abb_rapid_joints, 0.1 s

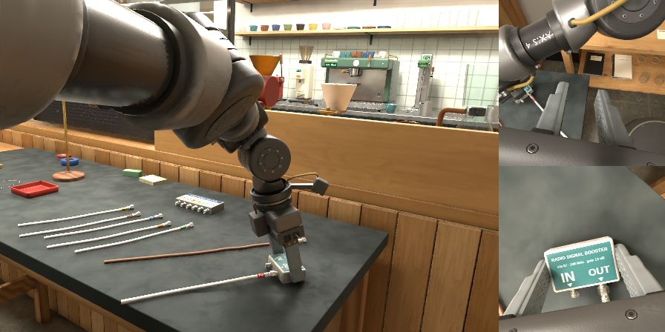R joints 87 -13 -139 25 -62 25 -1, 719 -124 19, 21 -17 -96, -62 -78 0, 69. L joints 116 33 -100 122 -31 7 -86, 469 -7 329, 14 -78 -61, -97 0 -22, 30. Torso joints 694. Camera 130 -407 352, 82 52 -23, 54 -84 4
T_ROB_R: MoveAbsJ [87.5,-13.3,-138.5,25.0,-61.8,25.4,-1.3], vmax, fine, tool0;
T_ROB_R: g_MoveTo 69.2;
T_ROB_L: MoveAbsJ [115.6,33.5,-99.7,121.7,-30.8,6.6,-85.6], vmax, fine, tool0;
T_ROB_L: g_MoveTo 30.4;
Set_torso [694.3];

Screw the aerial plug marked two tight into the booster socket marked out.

T_ROB_R: MoveAbsJ [87.2,-13.5,-139.0,24.5,-61.6,25.8,-1.3], vmax, fine, tool0;
T_ROB_R: g_MoveTo 92.2;
